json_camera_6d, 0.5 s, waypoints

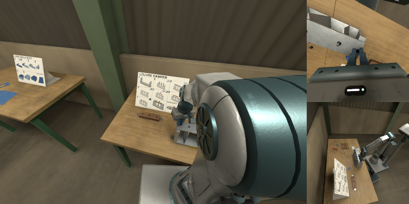R 153 126 594, -1 72 69, -97 15 -17, 9. Base. Camera 679, 0 -72 -69
{"arm": {"position": [0.153, 0.126, 0.594], "rotation": [0.223, 0.673, -0.706, -0.975, 0.150, -0.165], "gripper": 0.009}, "base": [0.000, 0.000, 0.000]}

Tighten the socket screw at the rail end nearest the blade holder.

{"arm": {"position": [0.153, 0.126, 0.595], "rotation": [0.418, 0.627, -0.658, -0.908, 0.286, -0.306], "gripper": 0.020}, "base": [0.000, 0.000, 0.000]}
